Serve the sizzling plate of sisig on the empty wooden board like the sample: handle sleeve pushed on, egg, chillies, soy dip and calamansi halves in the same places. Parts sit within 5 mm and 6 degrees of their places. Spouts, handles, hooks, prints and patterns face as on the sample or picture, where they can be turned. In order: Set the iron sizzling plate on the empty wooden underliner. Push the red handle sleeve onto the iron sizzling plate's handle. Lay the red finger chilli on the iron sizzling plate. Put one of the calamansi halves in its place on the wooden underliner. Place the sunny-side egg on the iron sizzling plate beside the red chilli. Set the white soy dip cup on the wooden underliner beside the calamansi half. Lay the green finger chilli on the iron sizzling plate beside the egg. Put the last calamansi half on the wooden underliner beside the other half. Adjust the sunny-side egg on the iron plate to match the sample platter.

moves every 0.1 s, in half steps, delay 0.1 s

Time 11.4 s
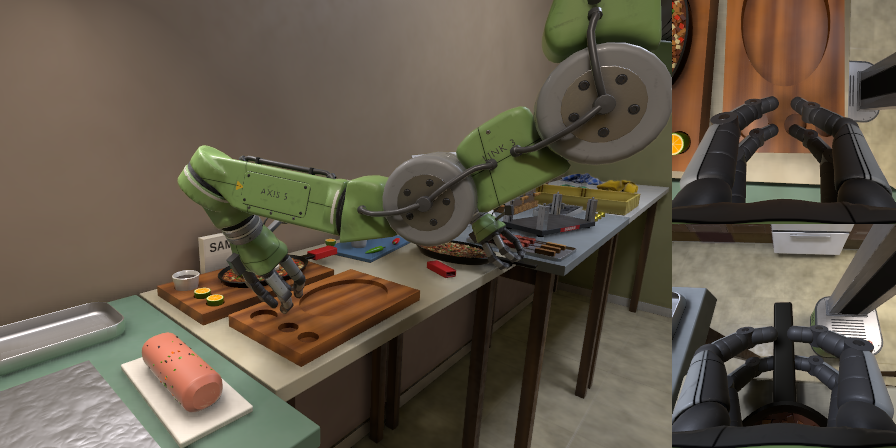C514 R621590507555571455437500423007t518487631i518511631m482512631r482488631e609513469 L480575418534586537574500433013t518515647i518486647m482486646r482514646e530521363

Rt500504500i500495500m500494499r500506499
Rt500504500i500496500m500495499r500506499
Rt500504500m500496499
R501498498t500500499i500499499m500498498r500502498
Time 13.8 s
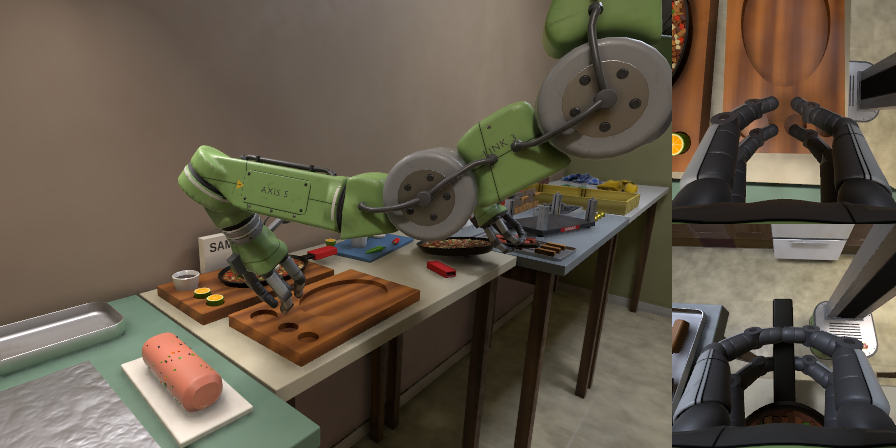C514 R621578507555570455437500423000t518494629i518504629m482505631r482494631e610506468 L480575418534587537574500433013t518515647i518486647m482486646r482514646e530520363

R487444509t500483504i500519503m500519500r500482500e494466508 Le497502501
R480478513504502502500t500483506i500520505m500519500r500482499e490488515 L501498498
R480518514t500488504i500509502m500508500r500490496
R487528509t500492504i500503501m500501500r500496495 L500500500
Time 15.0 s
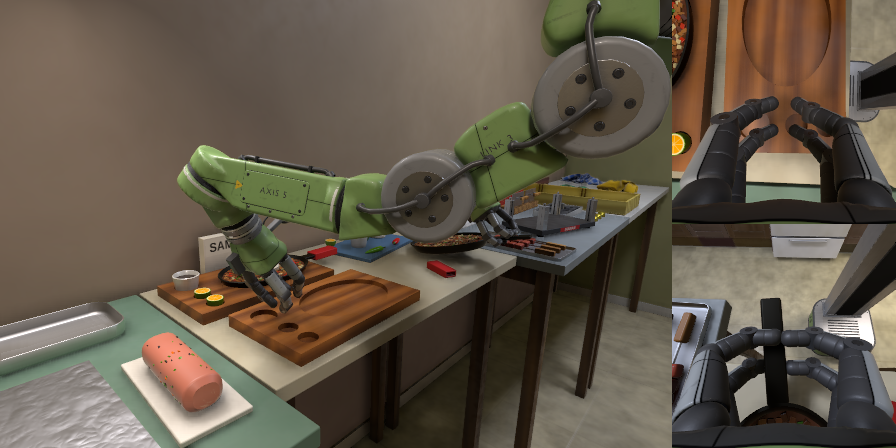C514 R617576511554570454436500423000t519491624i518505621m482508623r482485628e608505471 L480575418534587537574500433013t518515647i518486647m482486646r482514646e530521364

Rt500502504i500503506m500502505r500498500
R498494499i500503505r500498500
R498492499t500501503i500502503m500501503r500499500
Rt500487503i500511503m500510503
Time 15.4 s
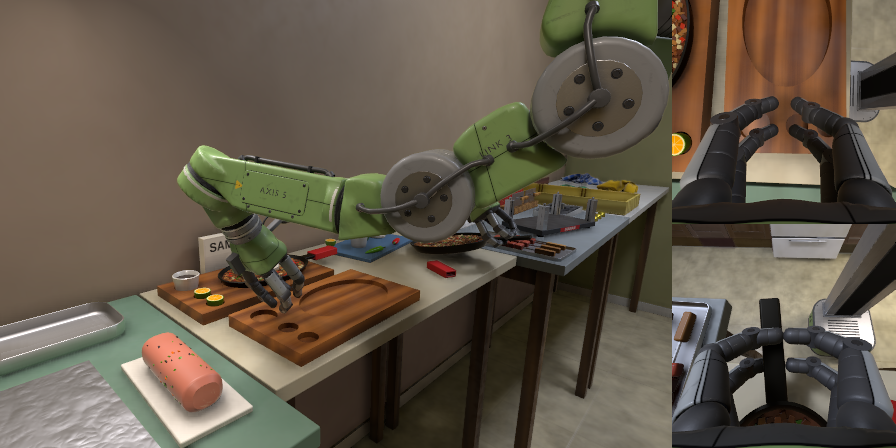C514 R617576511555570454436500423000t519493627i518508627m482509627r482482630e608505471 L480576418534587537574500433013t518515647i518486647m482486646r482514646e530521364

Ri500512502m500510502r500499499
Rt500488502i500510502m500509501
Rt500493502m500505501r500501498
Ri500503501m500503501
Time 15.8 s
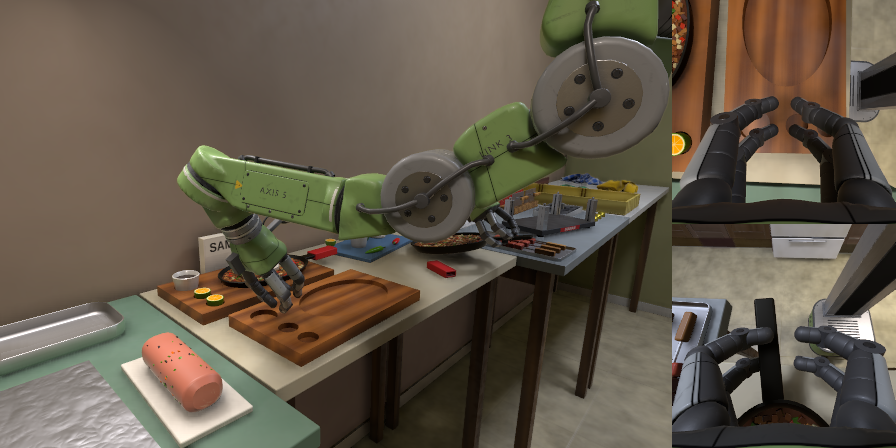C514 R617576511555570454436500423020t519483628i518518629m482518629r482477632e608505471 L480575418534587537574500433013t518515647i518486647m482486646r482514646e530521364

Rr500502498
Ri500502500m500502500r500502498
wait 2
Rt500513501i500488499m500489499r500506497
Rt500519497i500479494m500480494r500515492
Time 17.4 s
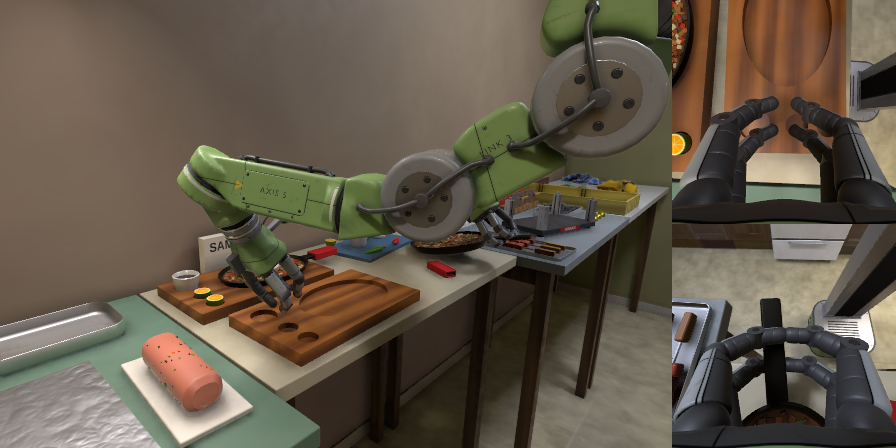C514 R617576511555570454436500423000t519497627i518507628m482505628r482488628e607505471 L480575418534587537574500433013t518515647i518486647m482486646r482514646e530521364

Rt499515490m500480484
Rm500479484r500520485
hold
hold
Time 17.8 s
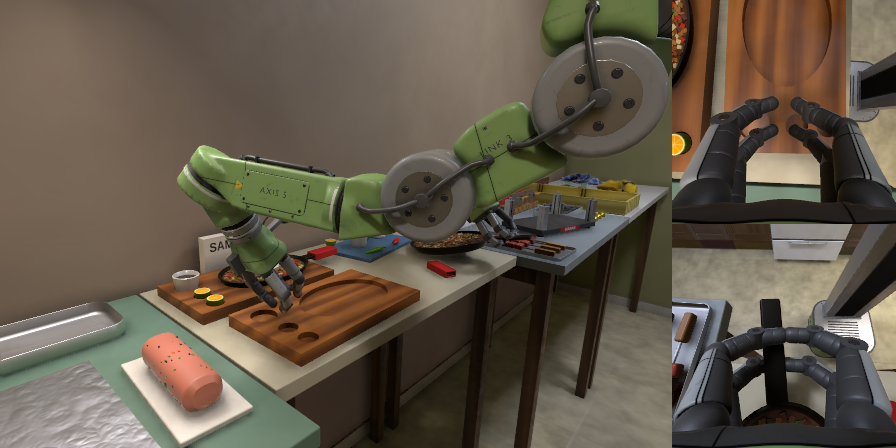C514 R617576511555569454436500423000t518497628i518507628m482504628r482489629e607505471 L480575418534587537574500433013t518515647i518486647m482486646r482514646e530521364

R505508494
R512522490
R516530486t500516489
R516532486
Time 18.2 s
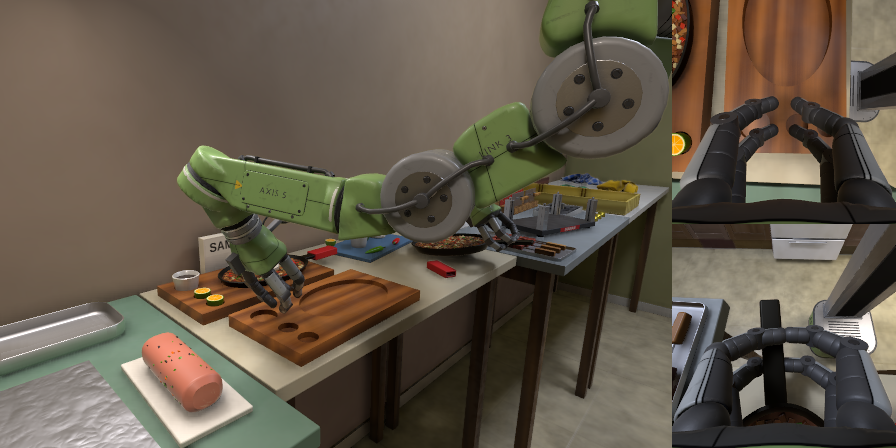C514 R618580510555569454436500423000t518497628i518507628m482503627r482490628e608507471 L480576418534587537574500433013t518515647i518486647m482486646r482514646e530521364

R515532487i500475482m500481485r500518486
R512528488
R509518491r500518487
R505512494i500474481m500481485
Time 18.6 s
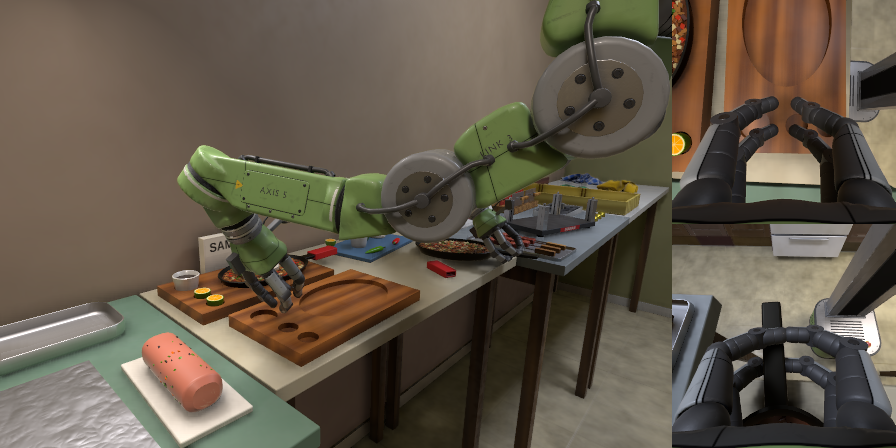C514 R622587507555570454436500423000t518498629i518507629m482502627r482491627e610513468 L480575418534587537574500433013t518515647i518486647m482486646r482514646e530521364

R503508495
R502506496
R502502496i500474480r500519487
hold
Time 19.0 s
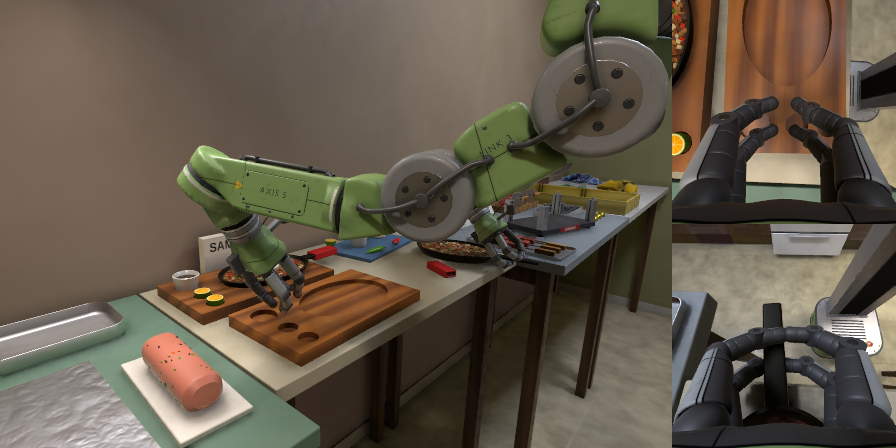C514 R622590507555570454436500423000t518497629i518507630m482502627r482491628e610515468 L480576418534587537574500433013t518515647i518486647m482486646r482514646e530521364

hold
Rr500519486
R502498496500500500500
Rt500515488i500475480r500518486
R499496497m500482484
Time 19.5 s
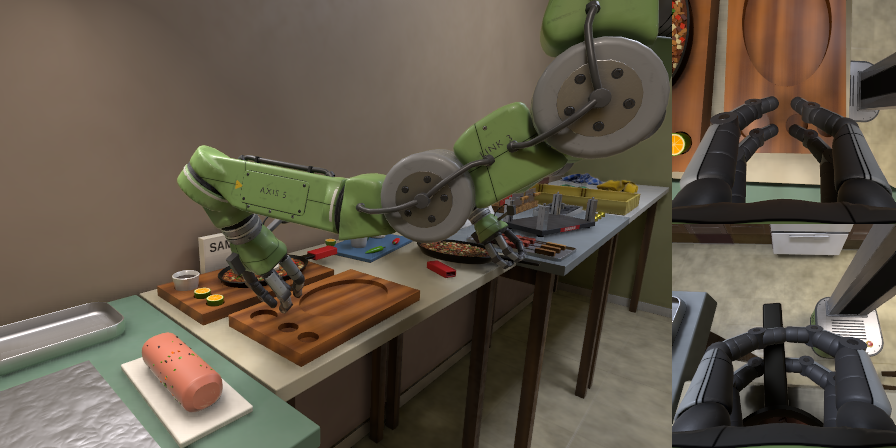C514 R622590507555570454436500423000t518497629i518507630m482502627r482491628e611515468 L480575418534587537574500433013t518515647i518486647m482486646r482514646e530521364

Rt500514487i500476480
Rt500513487i500477480m500483484r500517486
Rt500510490i500481484m500486488r500513489
R500496500t501506493i500486489m500491492r500508493
R503496504502496501500t501502497i500493495m500497497r500502498
R504494504502494501500t500498500i500500499m500504501r500496501
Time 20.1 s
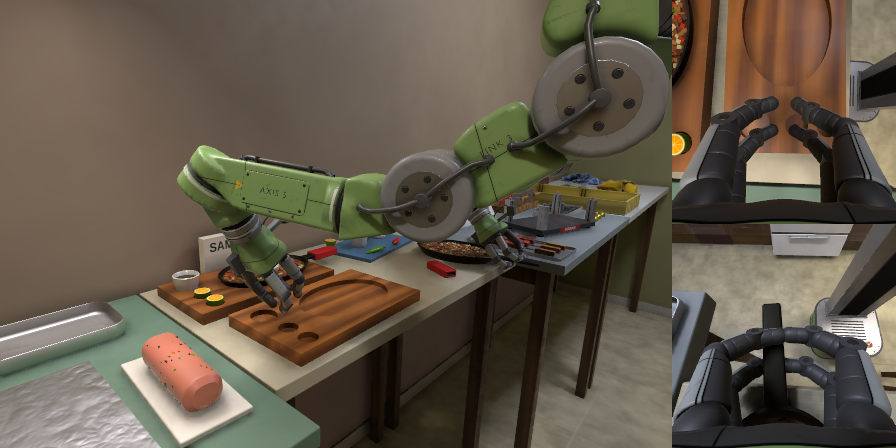C514 R623590507555570454436500423000t518496628i518506628m482501627r482490627e610515468 L480575418534587537574500433013t518515647i518486647m482486646r482514646e530521364

R504494504503494499500t500497501i500503501m500507502r500493502
R504494504503494499500m500506502
R504496502i500501500m500502501r500499500
Rt500508496i500489493m500489494r500512493
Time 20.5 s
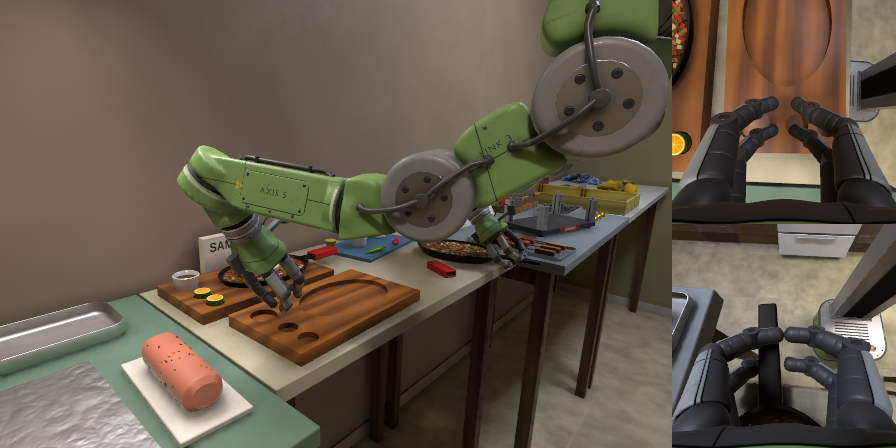C514 R624590508557570457440500420000t519493628i518508629m482507629r482483630e610516467 L480575418534587537574500433013t518515647i518486647m482486646r482514646e530521364

Rt500515490i500479484m500480485r500522485
Rt500515489i500479483m500480484r500523484
Rt500510493i500485489m500488492r500513492
Rt500505496i500490494m500493496r500507497
R498494499499500497500t500492503i500507504m500506505r500495505
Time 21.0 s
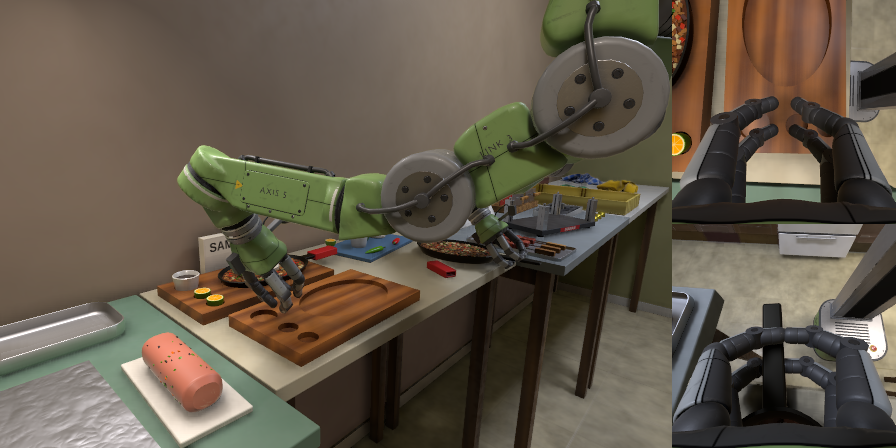C514 R624590508557570457440500420000t519496627i518506627m482502626r482490626e610516467 L480575418534587537574500433013t518515647i518486647m482486646r482514646e530521364

R498494499496500494500t500495503i500504503m500505504r500498504
R504494506t500496502i500504503r500500502
R511494514i500501501m500501501r500503500
R512496512500500500500t500501500i500499500r500504499
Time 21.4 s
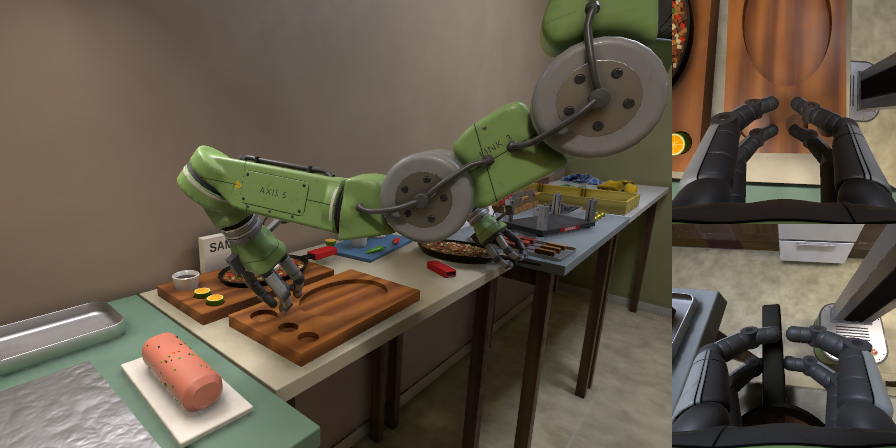C514 R624590509559567456440500420004t519490630i518510630m482506630r482487631e609515470 L480575418534587537574500433013t518515647i518486647m482486646r482514646e530521364

Ri500498500m500499500r500505499
Rt500498500i500502500m500501500r500505499
Rt500499500i500500499m500499499r500502498
Rt500507495i500489492m500488492r500512491
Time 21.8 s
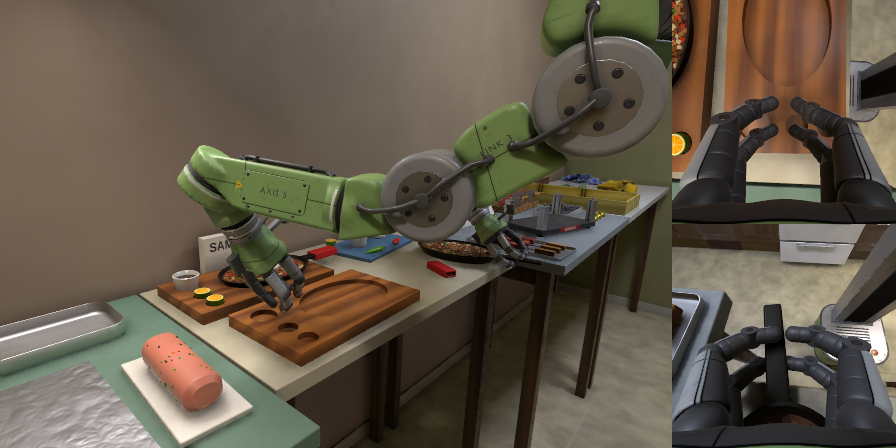C514 R625590511559567455440500420004t519490630i518510630m482507630r482491632e610514472 L480575418534587537574500433013t518515647i518486647m482486646r482514646e530521364

R499496497499500497500t500514490i500479485m500479484r500521483
R500494500496500494500t500516489i500478483m500477481r500525480
R504494506498500495500t500510493i500484489m500481485r500520485
R508494511t499506496i500489493m500486490r500514490
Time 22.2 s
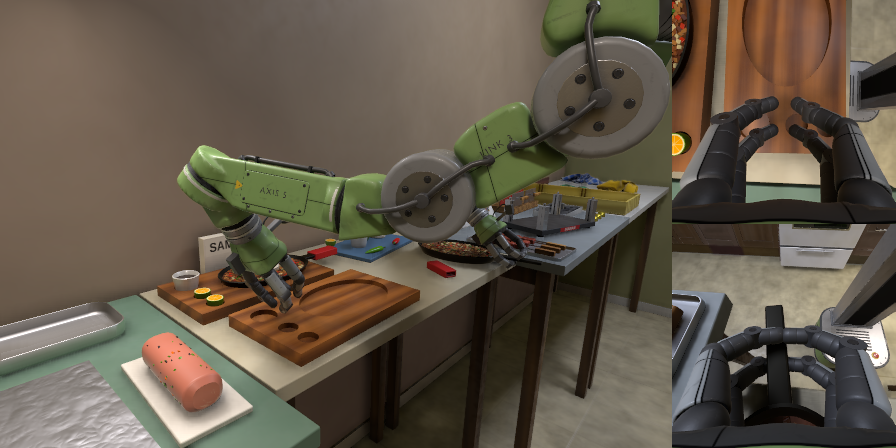C514 R626590511561564454440500420000t519495627i518505627m482504629r482494629e609513474 L480575418534587537574500433013t518515647i518486647m482486646r482514646e530521364

R507494508t499502499i500494497m500492495r500508495
Rt500498501i500501500m500498498r500502498
Rt500496502i500504502m500501500r500499500
Rm500501500
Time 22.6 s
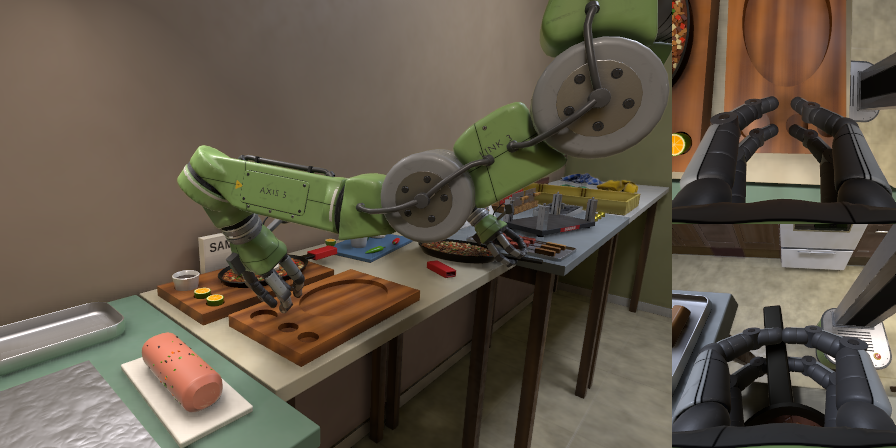C514 R627589513561564454440500420000t518492628i518506628m482505629r482492630e609513476 L480575418534587537574500433013t518515647i518486647m482486646r482514646e530521364

Rt500500499i500499499m500498498r500503497
R501494498509500509500t500509495i500487492m500487491r500513490
R501492498516500521500t500515490i500479484m500479483r500522482
R503488495522500529500i500482486m500480483
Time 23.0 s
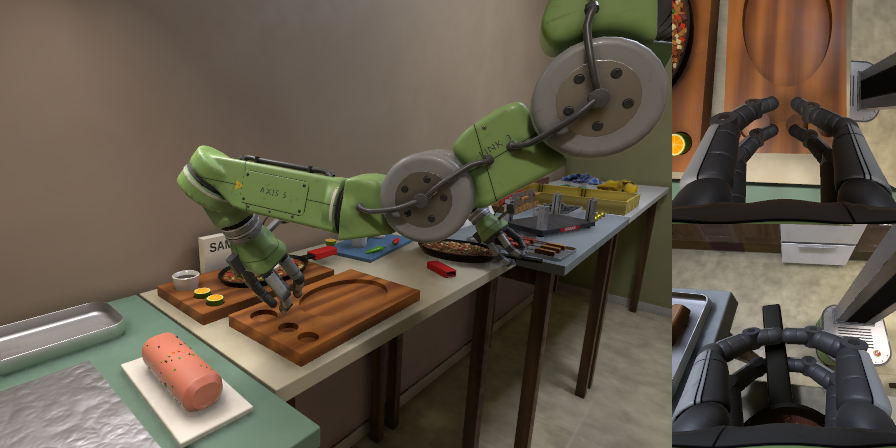C514 R627590513560566455440500420000t518493628i518505627m482504628r482493629e610514474 L480576418534587537574500433013t518515647i518486647m482486646r482514646e530521364

R505486494523500529500t500508495i500487491m500486489r500515489
R505486494523500527500t500503498i500492495m500491493r500509493
R502484496521500526500t500507496i500487492m500486489r500515489
R500474500518500522500t500512493i500481487m500479481r500522481
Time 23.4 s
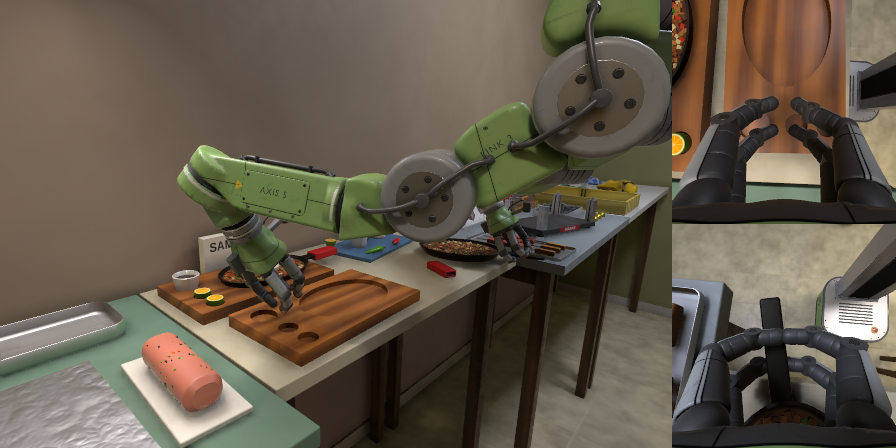C514 R627589512545583466440500420000t518494626i518505626m482504629r482493630e616518460 L480575418534587537574500433013t518515647i518486647m482486646r482514646e530521364

R500464500515500519500r500523479
R498454499513500515500t500512495i500480489m500477478r500523478
R498438499510500512500t500512496i500479490r500523478
R498440499509500509500t500511497i500479491m500476475
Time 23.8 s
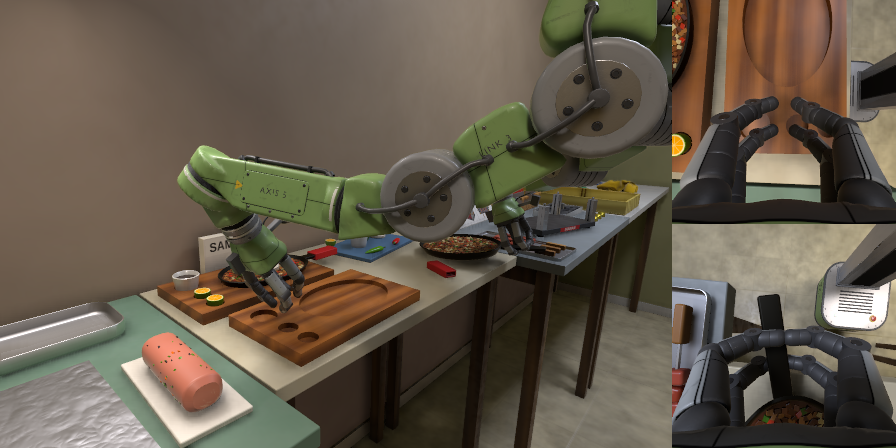C514 R627582512536589473440500420000t518495623i518507623m482505633r482493632e619519453 L480576419534587537574500433013t518515647i518486647m482486646r482514646e530521364

R498454499m500475473r500525475
R496472498t500512497i500478491m500474471r500526473
R496482498
hold
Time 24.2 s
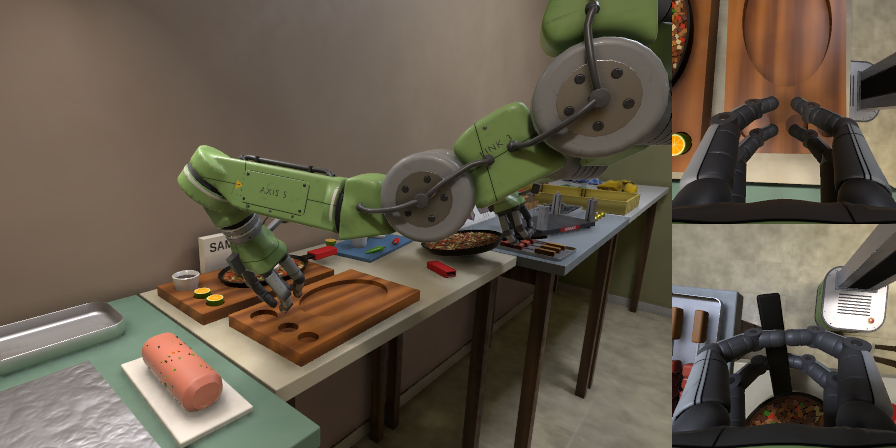C514 R627576512538589473440501420000t518496623i518507623m482505635r482493635e619515453 L480575418534587537574500433013t518515647i518486647m482486646r482514646e530521364

R498488499512500517500
R498488499514500520500
R498488499514502520500
R498488499513502520500
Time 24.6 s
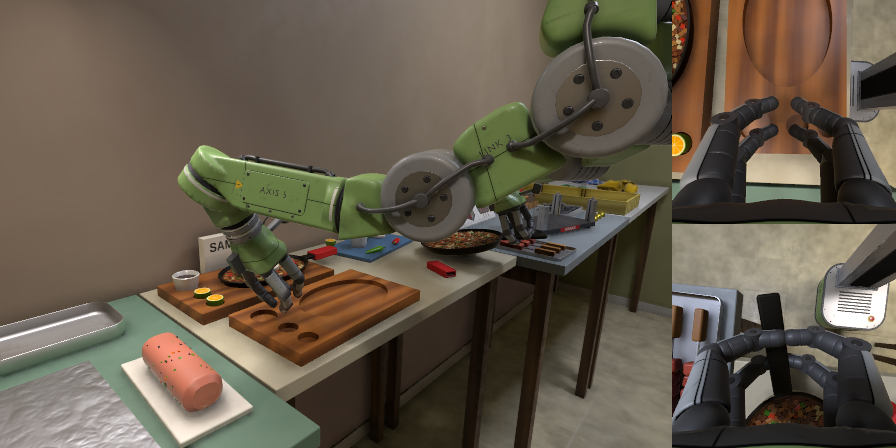C514 R627576512536590474440501420000t518496623i518507623m482505636r482493635e619515452 L480575419534587537574500433013t518515647i518486647m482486646r482514646e530521364

R499488497511500519500
R499490497512500517500
hold
R498488499
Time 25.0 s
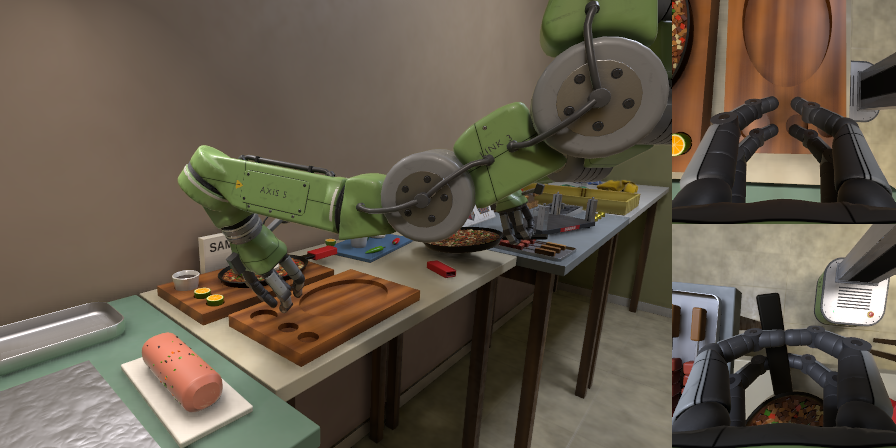C514 R627576512533591476440501420000t518496623i518507623m482506636r482493635e620516451 L480575419534587537574500433013t518515647i518486647m482486646r482514646e530521364

R496486498510500516500
R492482494
R484476488511498514500i500477491m500473470r500527472
R469474478511494514500
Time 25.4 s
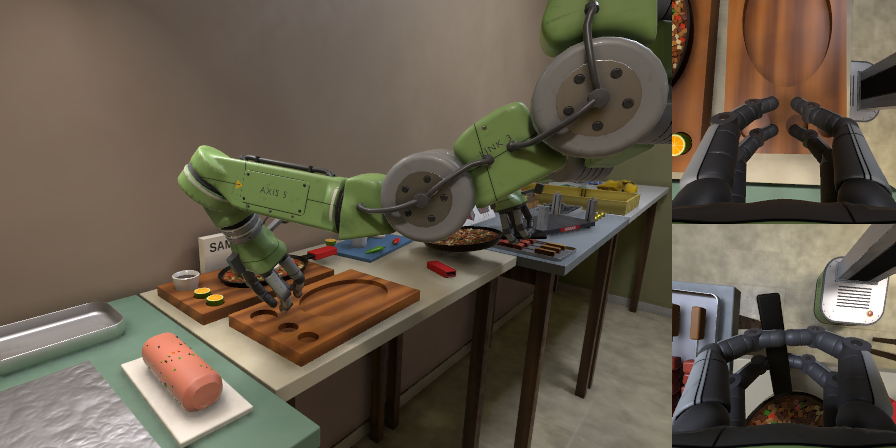C514 R626575512532591476440500420000t518496623i518507623m482505636r482492635e620516451 L480575419534587537574500433013t518515647i518486647m482486646r482514646e530521364

R454478466510490516500
R443482463510482516500
R436484462510472516500
R436486466509466518500
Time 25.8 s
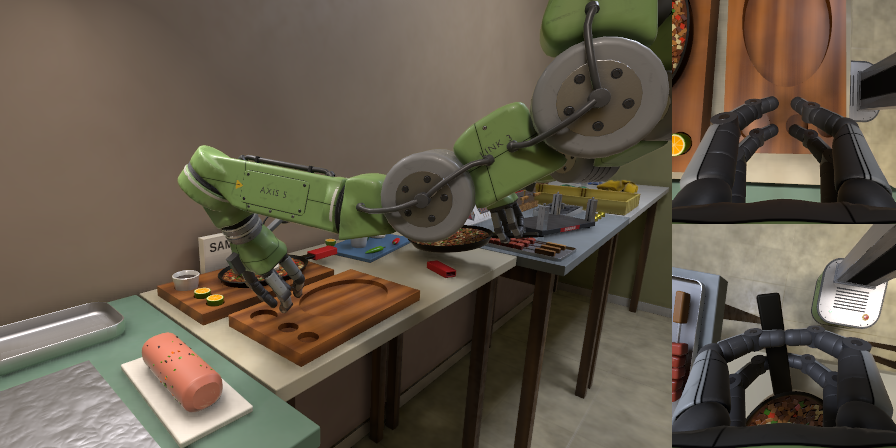C514 R616573506534592480449501414000t518496623i518507623m482505636r482492635e619515445 L480576418534587537574500433013t518515647i518486647m482486646r482514646e530521364

R441488471508464520500
R441488475508462520500
R440488477505462521500
R438488476505462521500
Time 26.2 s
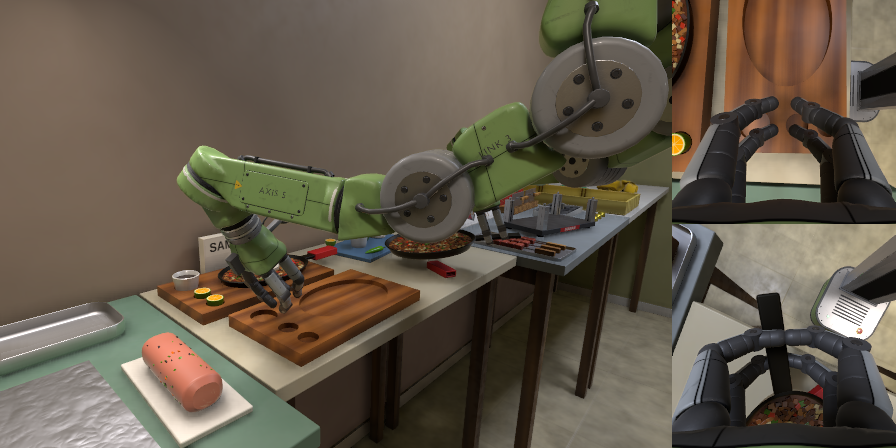C514 R605573500536593490471501404000t518496623i518507623m482505636r482492635e617516438 L480576418534587537574500433013t518515647i518486647m482486646r482514646e530521364

R435488477504464520500
R435490479502464519500
R433490478501462521500
R429490476499462520500
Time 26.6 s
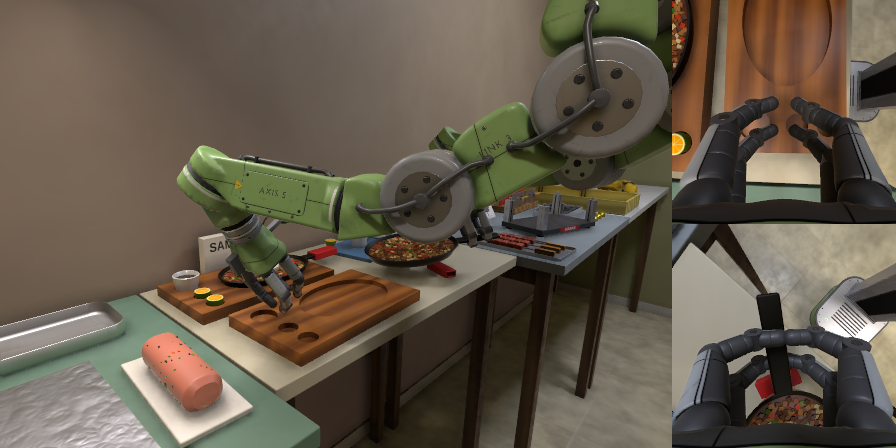C514 R589573496536593501502500400000t518496623i518507623m482505636r482492636e616517435 L480576418534587537574500433013t518515647i518486647m482486646r482514646e530521364

R427488477497462521500
R425490476497464521500e470486516 Le497502501
R424490478495464520500e466486519
R422490477495462520500e464496518
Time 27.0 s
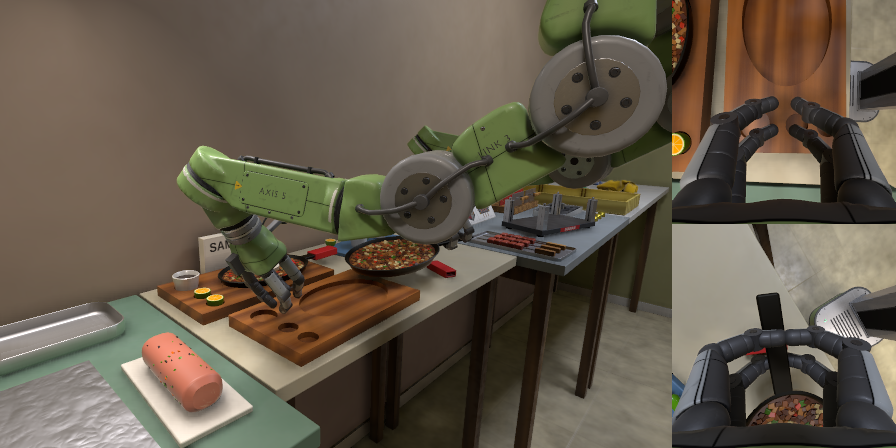C514 R573572491533594510530499405000t518496623i518507623m482505636r482492636e612516435 L480576418534587537574500433013t518515647i518486647m482486646r482514646e530521364

R421492474495462520500e461502516
R417492470493462519500e455496518
R413494468490464520500e450496520
R415496465490470520500e446494518
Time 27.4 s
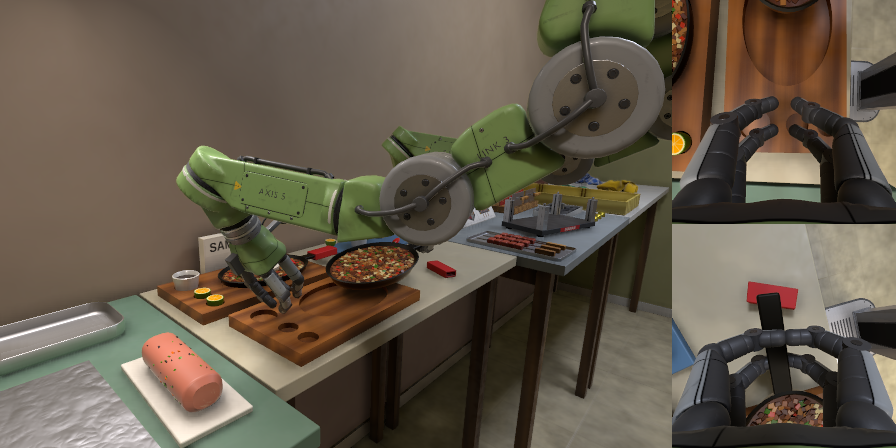C514 R555573486530594517555498417000t518496623i518507623m482505636r482492636e605515436 L480576418534587537574500433013t518515647i518486647m482486646r482514646e530521364

R422500459491478518500e447496516
R436508462491486518500e452504516 Le496492503
R455514469489494517500e462506515
R477512480e474506516
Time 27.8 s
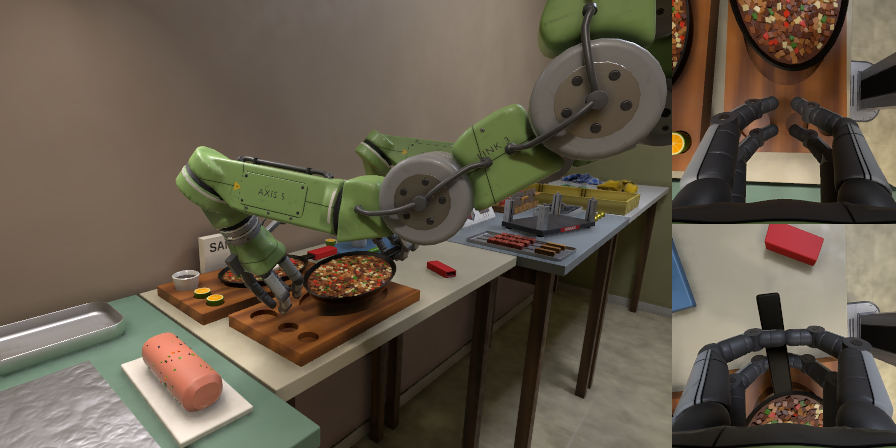C514 R540575480526594521567498425000t518496623i518507623m482505636r482492636e595514436 L480576418534587537574500433013t518515647i518486647m482486646r482514646e530521364

R494510490e485508517
R503502499e488508519
R506496501e491504518
Re488504519
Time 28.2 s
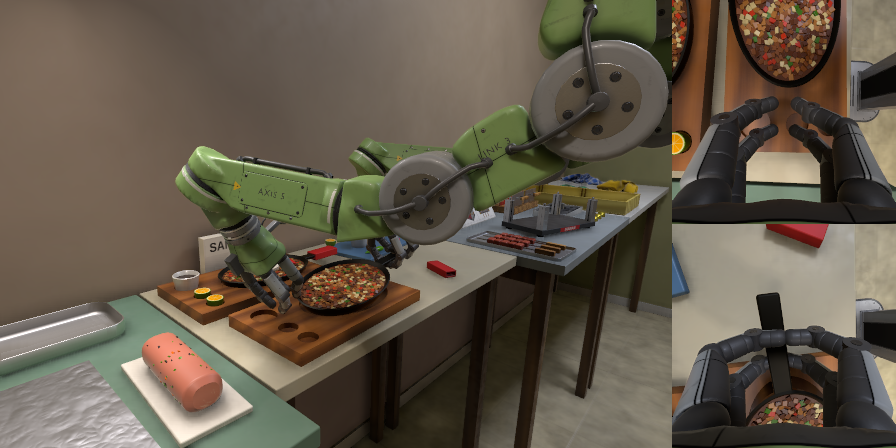C514 R537579477526594521567499426000t518496623i518507623m482506636r482492636e593515436 L480576418534586537574500433013t518515647i518486647m482486646r482514646e530521364

R504492497e488504519
Re489504517
Re489504517
Re489504517
Re489504517
Re488504519
R504494496484500514500e488502521
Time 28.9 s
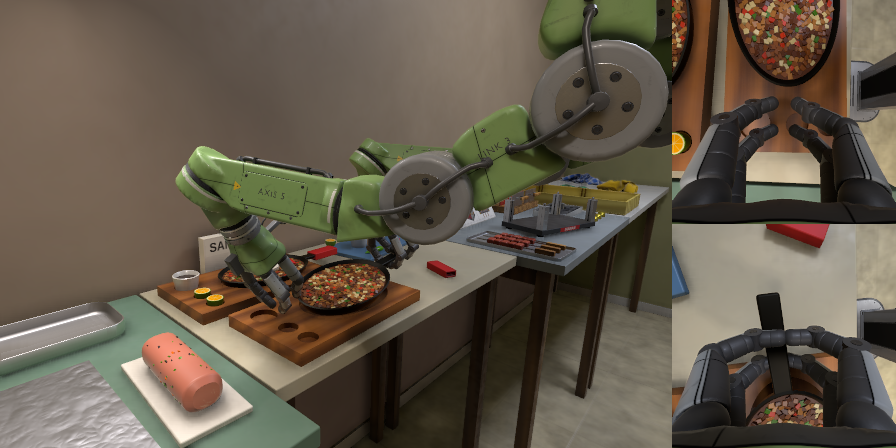C514 R537579478525594521567499426000t518496623i518507623m482505636r482492636e593515436 L480576418534586537574500433013t518515647i518486647m482486646r482514646e530521364

R505500494480500513500e483506525 Le496498503
R504502496479500512500e480500528
R504504497477500511500e478496531
R504504497477500511500e478496531
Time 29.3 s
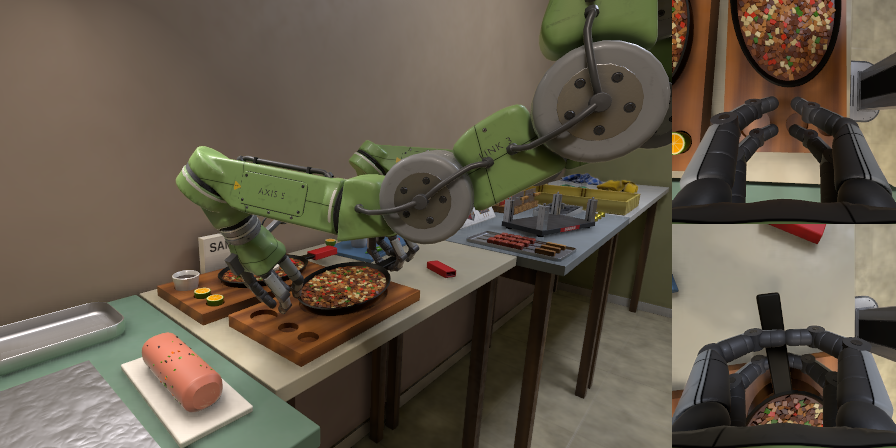C514 R537581477527595516567494426000t518496623i518507623m482505636r482492636e592515437 L480576418534586537574500433013t518515647i518486647m482486646r482514646e530521364

R505504498479500512500e480500532
R503500499480500513500e479502530
R503498499482500514500e481502529
R504500497482500514500e481502529
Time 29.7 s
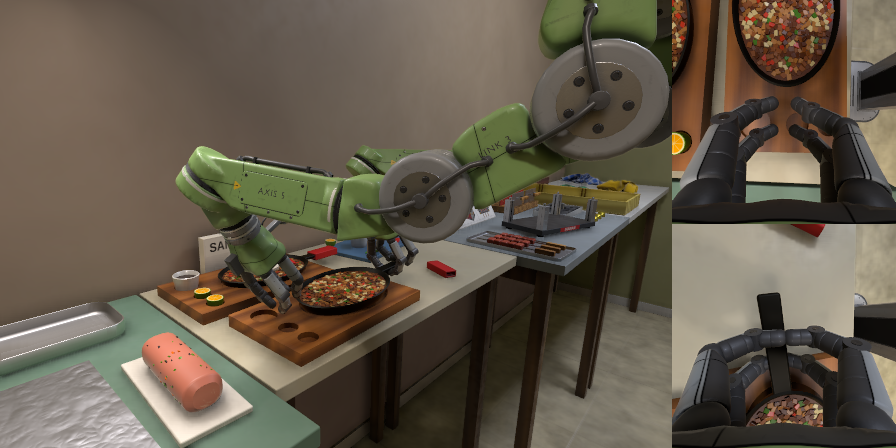C514 R537584477529595509566487426000t518496623i518507623m482505636r482492636e590514439 L480576418534586537574500433013t518515647i518486647m482486646r482514646e530520364

R504502497484500514500e483504525
R504504497e485508526
R503504499488500514500e487514522 Le496498503
R503500499497500510500e480506517
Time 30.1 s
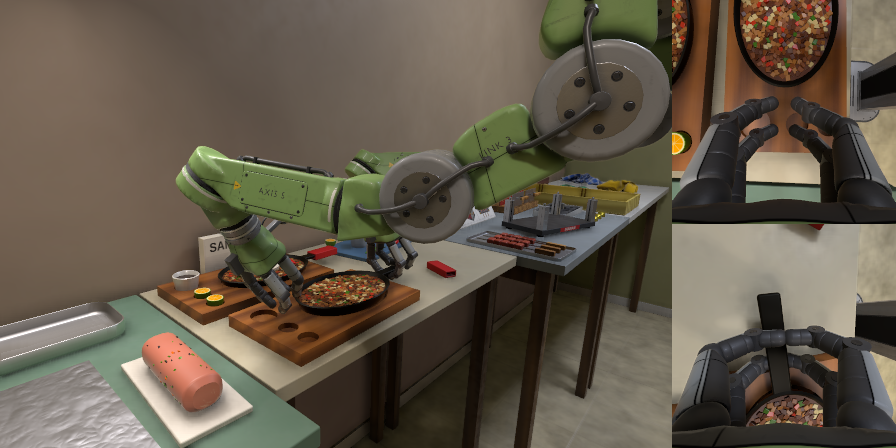C514 R537587477530595505566483426000t518496623i518507623m482505636r482492636e588514441 L480576418534586537574500433013t518515647i518486647m482486646r482514646e530521364

R502496496505498503500e472500511
R503496495513496497500e465500507
R502496496517496493500e461502503
R502498496521498490500e454500502
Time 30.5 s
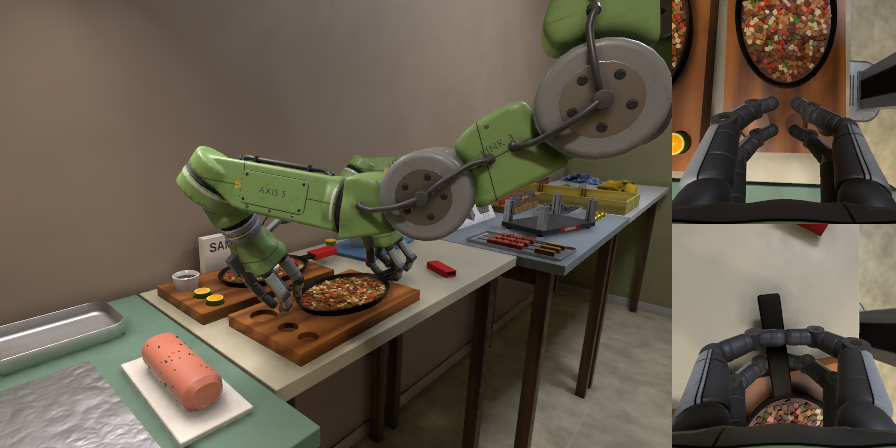C514 R537588477535592514566486426000t518496624i518507624m482504635r482493634e585513440 L480576418534587537574500433013t518515647i518486647m482486646r482514646e530520364

R501498494522496486500t500513494i500477488m500474473r500526475e449498499
R501500494521496484500e446500500 Le497498501
R501500494521496484500t500515491i500477484e440494499
R503498495519496485500i500476483m500475476
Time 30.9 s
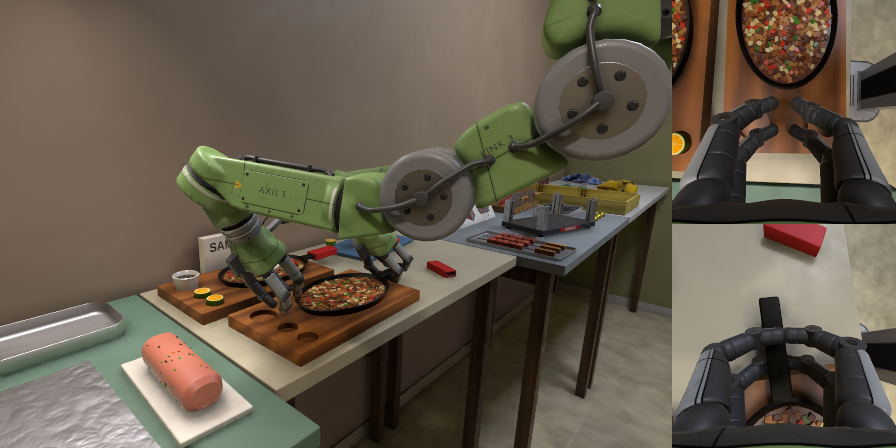C514 R537587478548582531566489425000t519495628i518505628m482504632r482494632e577511437 L480576418534587537574500433013t518515647i518486647m482486646r482514646e530520364

R503498495515496487500t500516489i500476482
R506506496500498478500
Rt500516488i500476481
Rr500526478
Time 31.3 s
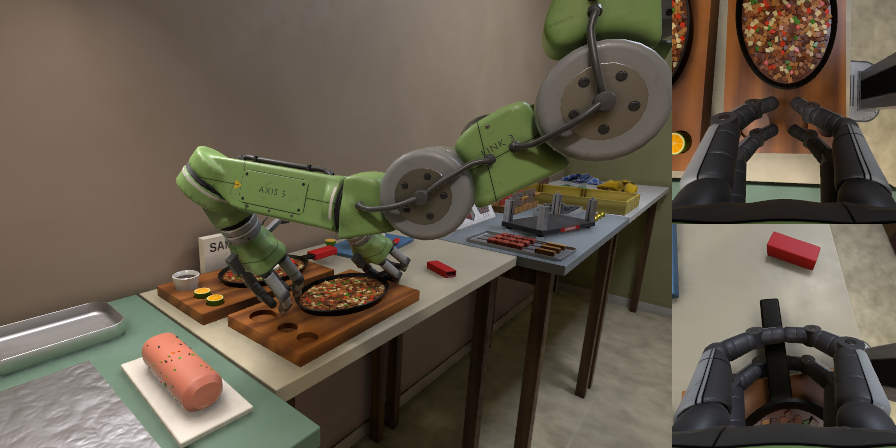C514 R537587477555573540566490426000t519495629i518505629m482504631r482494631e568508437 L480576418534587537574500433013t518515647i518486647m482486646r482514646e530520364

hold
hold
R508502502502496501500t500509492i500484487m500483484r500518484
R507502504505494503500t500493500i500504497m500504495r500497495
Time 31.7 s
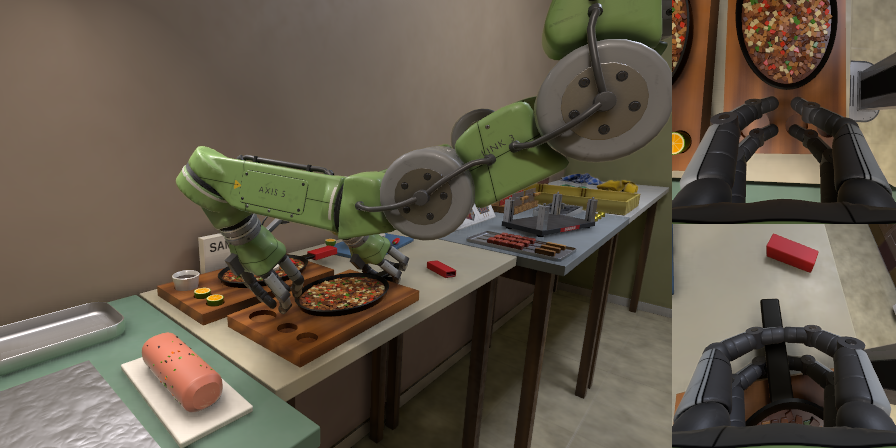C514 R537587477559571538566485426000t519495629i518505629m482504631r482494631e567507437 L480576418534586537574500433013t518515647i518486647m482486646r482514646e530520364

R506502505508490506500t500477502i500523502m500524500r500477500e533528487
R505500507509488509500t500476503i500527503m500527502r500472502e540534486
R505500507511490510500t500477503r500478503
R505502507510490507500t500484502i500510500m500510500 L502498501
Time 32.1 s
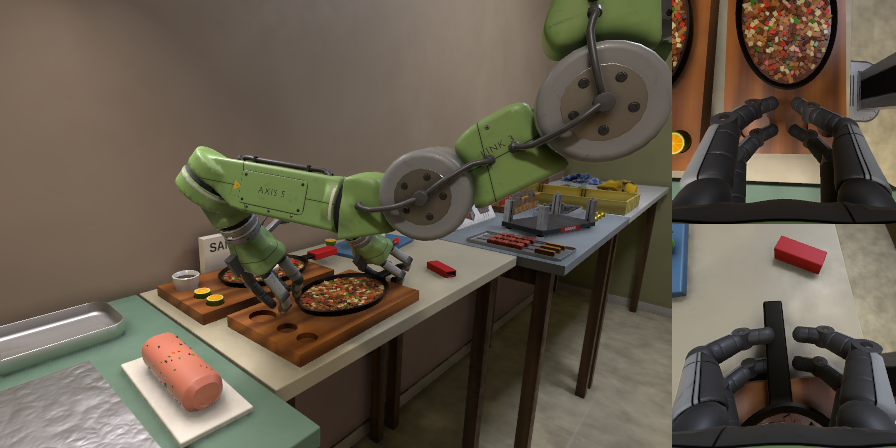C514 R537587478553572545571492430027t519479629i518522630m482522630r482478630e573511435 L480576418534586537574500433013t518515647i518486647m482486646r482514646e530520364

R502502505506492505500t500494501i500503500r500498500
R500500504504494504500t500501501
Rt500505499m500499500
R503498499i500499500m500499500r500501500
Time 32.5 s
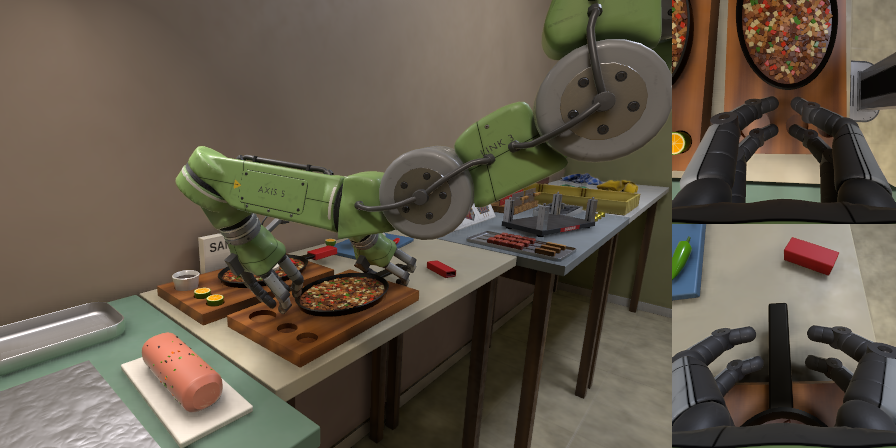C514 R536588480547572552575499434050t519465632i518531631m482531630r482468631e578514433 L480576418534586537574500433013t518515647i518486647m482486646r482514646e529520364

R503484499 L503498499
R504464500t500501500m500499500r500501500
R514446507496494503500t500501500
R530434515493486505500 L503498499
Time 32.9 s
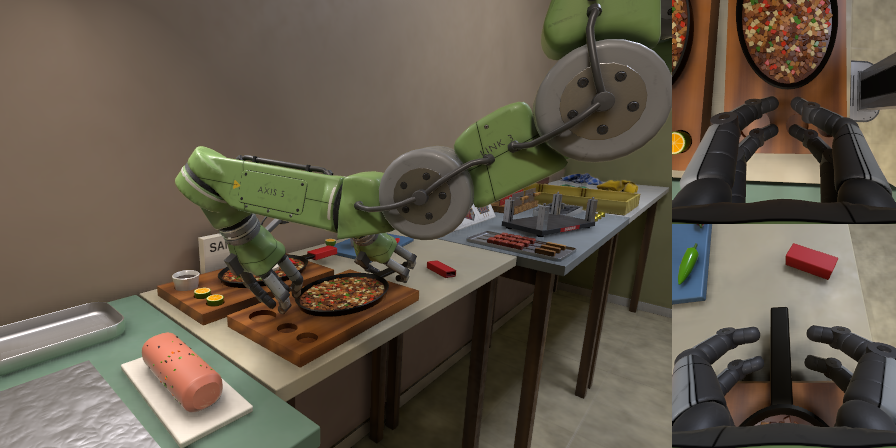C514 R536584480546572552575499434045t519469631i518531631m482531630r482469631e579513433 L480576418534586537574500433013t518515647i518486647m482486646r482514646e529520364

R545442522484472510500
R553462528477458515500
R556478532470450516500
R553486533468450515500
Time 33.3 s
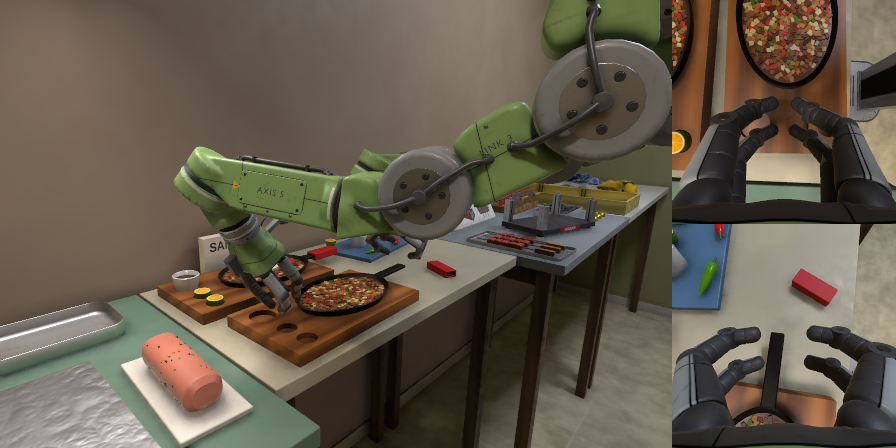C514 R543573484530581551587499451045t519470631i518530631m482530630r482470631e599514431 L480576418534586537574500433013t518515647i518486647m482486646r482514646e529520364

R549492531468450511500 L500500500
R549496531465448507500
R548498533465448503500
R548500533464448500500
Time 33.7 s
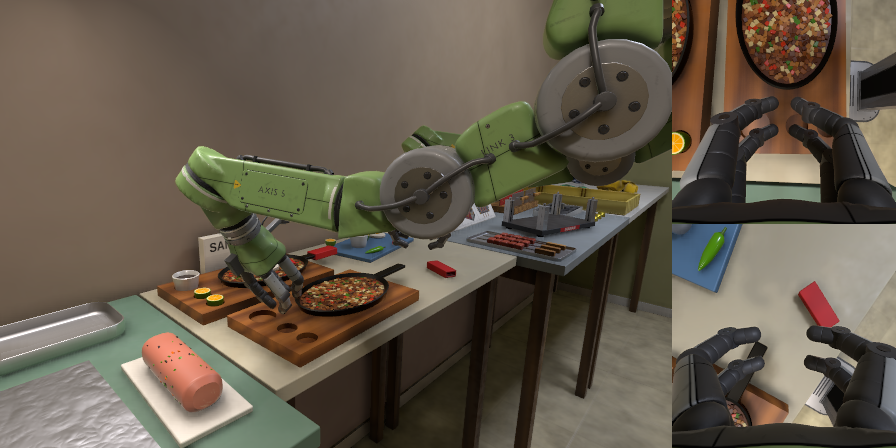C514 R552572490507592538598500482044t519470631i518530631m482530630r482470631e616513428 L480576418534586537574500433013t518515647i518486647m482486646r482514646e529520364

R548504533465448498500
R548508533467450495500e483492539
R546518529474460494500e482498540
R540528527481472493500e486500533
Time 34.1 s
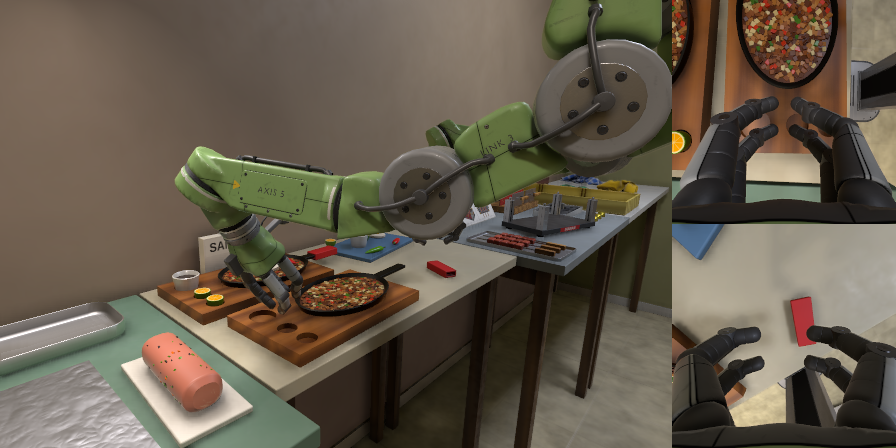C514 R563573497497599510597500525044t519470631i518530631m482530630r482470631e616511433 L479576418534586537574500433013t518515647i518486647m482486646r482514646e529520364

R529528519491486496500
R514520507
R505510498
hold
